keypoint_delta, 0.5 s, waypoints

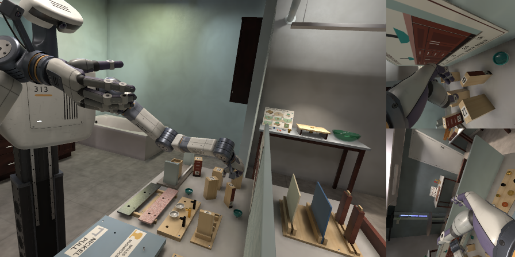R -146 14 439, 88 -12 46, 46 43 -78, 96, tips 15 -12 123, 21 106 124, 4 106 125, -13 107 122, -28 104 102. L 219 424 881, -18 81 55, -96 -2 -28, 34, tips 15 -22 124, 23 -71 125, 6 -71 125, -10 -40 66, -22 -39 60. Base. Camera 579, 3 24 97, 99 -11 0

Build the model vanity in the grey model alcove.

R500500500499500501499499501 L521523480491491509498489516t500500500i500500500m500500499r500500500l500500500 B500500500
